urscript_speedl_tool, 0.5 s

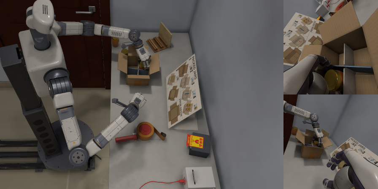R 49 1328 892, -6 91 41, 51 -33 80, 31, tips 15 24 124, 24 70 126, 6 69 125, -10 41 66, -21 39 59. L 109 1458 1296, 13 99 9, -54 -1 84, 63, tips 15 -7 124, 24 -85 126, 7 -85 126, -10 -40 61, -22 -40 55. Base. Camera 1550, 6 81 58, 100 -7 0

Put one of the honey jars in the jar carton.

speedl(in_tool([0.000, 0.000, 0.000, 0.00, 0.00, 0.00]), a=5) # right
rq_move(174) # right
set_thumb([0.000, 0.000, 0.000]) # right
set_index([0.000, 0.000, 0.000]) # right
set_middle([0.000, 0.000, 0.000]) # right
set_ring([0.000, 0.000, 0.000]) # right
set_little([0.000, 0.000, 0.000]) # right
speedl(in_tool([-0.018, 0.004, -0.108, 0.00, 0.00, 0.00]), a=5) # left
rq_move(90) # left
set_thumb([0.000, 0.000, 0.000]) # left
set_index([0.000, 0.000, 0.000]) # left
set_middle([-0.002, 0.000, -0.002]) # left
set_ring([0.000, 0.001, 0.006]) # left
set_little([0.000, 0.001, 0.004]) # left
set_base([0.000, 0.000, 0.000])
